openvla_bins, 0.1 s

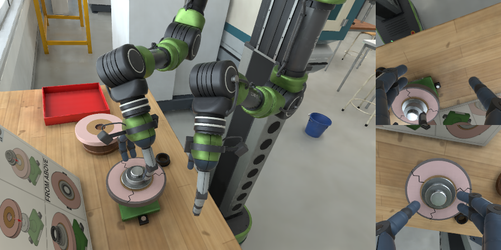R -122 96 582, -15 79 60, -64 -54 55, 62, tips 0 -40 145, 12 39 146, -12 39 147. L 19 134 539, -14 79 60, 1 61 -80, 104, tips 0 61 146, 12 -60 147, -12 -60 147. Base. Camera 577, 15 -79 -60

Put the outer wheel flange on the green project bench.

128 130 130 128 128 128 126 128 128 128 128 128 128 128 128 128 128 128 128 128 128 128 212 128 128 128 128 128 128 128 128 128 128 128 128
